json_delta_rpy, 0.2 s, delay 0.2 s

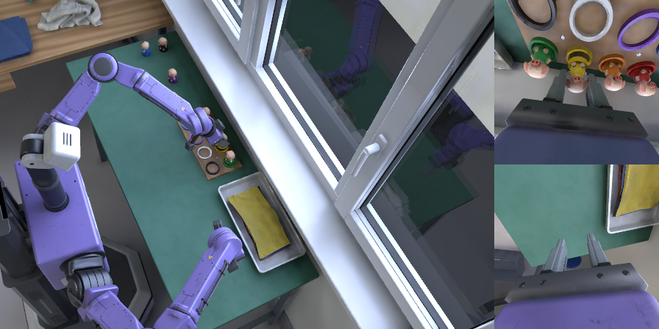R 469 -289 872, 14 2 -99, 99 10 14, 40. L 635 180 811, 51 5 -86, -11 99 0, 38. Base. Camera 167 -734 2410, 28 42 -86, 92 -38 11

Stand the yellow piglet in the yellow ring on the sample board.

{"left": {"position": {"x": 0.1, "y": 1.0, "z": -2.3}, "grip": 0.37}}
